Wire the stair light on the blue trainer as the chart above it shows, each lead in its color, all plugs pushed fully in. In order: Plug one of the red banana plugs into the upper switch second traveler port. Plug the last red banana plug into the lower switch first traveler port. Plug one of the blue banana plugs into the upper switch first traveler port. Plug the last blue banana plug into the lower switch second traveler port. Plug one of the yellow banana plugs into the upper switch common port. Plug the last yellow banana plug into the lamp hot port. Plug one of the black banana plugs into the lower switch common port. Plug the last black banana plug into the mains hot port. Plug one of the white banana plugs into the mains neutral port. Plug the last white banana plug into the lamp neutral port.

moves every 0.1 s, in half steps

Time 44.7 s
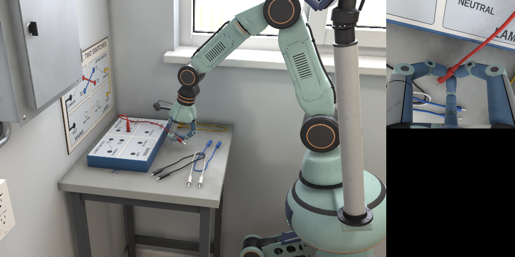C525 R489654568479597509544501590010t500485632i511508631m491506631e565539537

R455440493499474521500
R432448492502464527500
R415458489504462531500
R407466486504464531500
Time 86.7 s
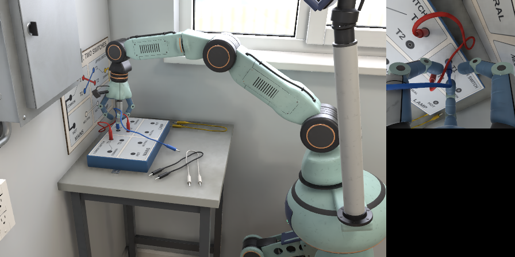C525 R437643580490599498473499596027t500479632i519510633m482511632e525575552

hold
hold
hold
R498500499t500504500i495498500m504498500
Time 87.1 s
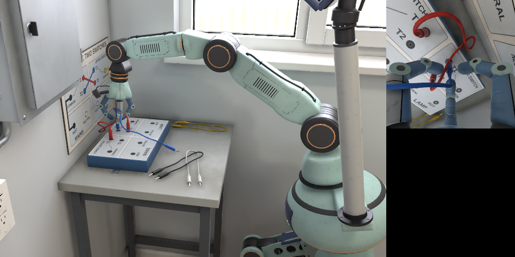C525 R437643580490599498473499596026t500479632i519510633m482511632e525575552

hold
R498500499t500504500m504498500
Rt500504500i496497500m504497500
Ri496497500m504497500
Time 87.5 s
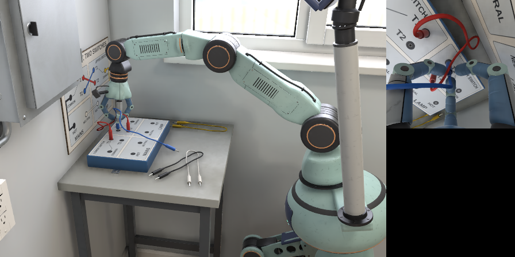C525 R437643580490599498473499596015t500484632i513508633m486508633e524575552

Rt500504500i496497500m504497500
Rt500504500i495498500m504498500
Rt500504500i495498500m504498500
Rt500504500i495498500m504498500
